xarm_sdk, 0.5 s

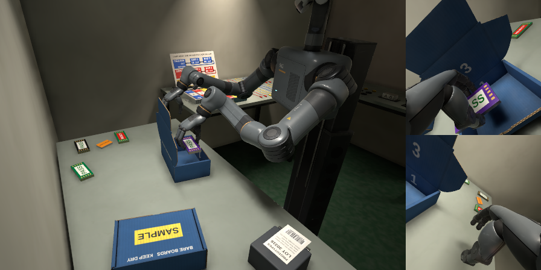R 580 -307 139, -1 -1 -100, 98 20 -1, 61, tips 17 8 123, 27 85 124, 6 85 124, -16 85 121. L 537 0 128, -2 2 -100, -98 -18 1, 50, tips 17 -10 124, 26 -77 124, 6 -77 125, -15 -77 121. Base. Camera 664 915 644, -18 -87 -46, -98 19 3
right.set_servo_cartesian([579.7, -307.4, 139.0, -179.5, 0.5, 101.4])
right.set_gripper_position(539)
right.move_thumb(16.7, 7.9, 123.3)
right.move_index(27.1, 85.5, 124.3)
right.move_middle(5.6, 85.0, 124.3)
right.move_ring(-16.0, 84.9, 121.1)
left.set_servo_cartesian([537.0, -0.3, 127.5, 179.3, 1.1, -79.7])
left.set_gripper_position(442)
left.move_thumb(16.6, -10.2, 123.6)
left.move_index(26.3, -76.6, 124.3)
left.move_middle(5.6, -76.7, 124.7)
left.move_ring(-15.2, -76.6, 120.9)
base.move(0.0, 0.0, 0.0)

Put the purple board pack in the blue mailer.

right.set_servo_cartesian([579.2, -307.4, 139.0, -179.5, 0.5, 101.5])
right.set_gripper_position(540)
right.move_thumb(16.7, 8.1, 123.3)
right.move_index(27.1, 85.9, 124.3)
right.move_middle(5.6, 84.9, 124.3)
right.move_ring(-15.9, 84.3, 121.1)
left.set_servo_cartesian([545.4, -32.0, 127.5, 179.8, 1.0, -80.2])
left.set_gripper_position(312)
left.move_thumb(18.0, -27.9, 121.6)
left.move_index(25.4, -67.0, 123.4)
left.move_middle(5.6, -71.1, 123.2)
left.move_ring(-15.3, -74.5, 120.1)
